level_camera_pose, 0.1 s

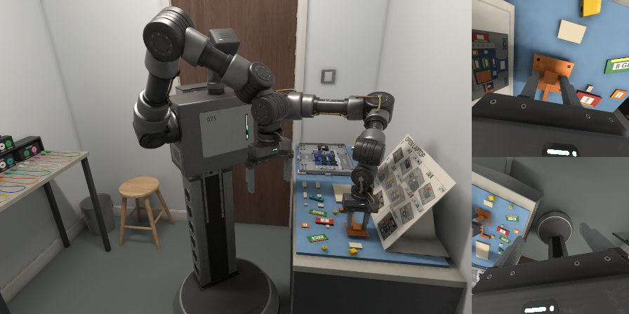R 78 402 731, 0 100 0, -88 0 -48, 110. L 403 669 873, 0 100 0, -98 0 17, 41. Base. Camera 1509, -2 40 92, 100 4 0
R519600433500600500412500452110 L601667468500600500402500517041 B500500500

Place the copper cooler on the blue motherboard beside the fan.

L601667468500600500402500517019
